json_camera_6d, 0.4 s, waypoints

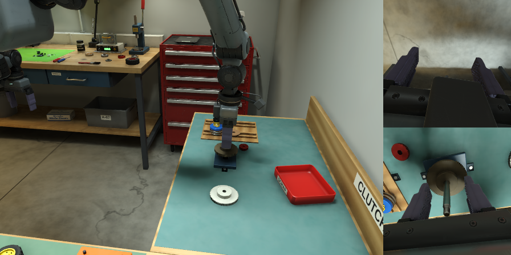R 110 36 891, -1 89 46, -15 45 -88, 57. L -736 -95 1245, -1 89 46, 95 14 -27, 94. Base. Camera 522, 0 -89 -46
{"right": {"position": [0.110, 0.036, 0.891], "rotation": [0.988, 0.080, -0.130, -0.152, 0.452, -0.879], "gripper": 0.057}, "left": {"position": [-0.736, -0.095, 1.245], "rotation": [0.301, -0.435, 0.849, 0.954, 0.142, -0.265], "gripper": 0.094}, "base": [0.000, 0.000, 0.000]}

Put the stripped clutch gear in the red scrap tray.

{"right": {"position": [0.110, 0.054, 0.900], "rotation": [0.988, 0.077, -0.133, -0.153, 0.452, -0.879], "gripper": 0.057}, "left": {"position": [-0.736, -0.095, 1.245], "rotation": [0.301, -0.435, 0.849, 0.954, 0.142, -0.265], "gripper": 0.094}, "base": [0.000, 0.000, 0.000]}
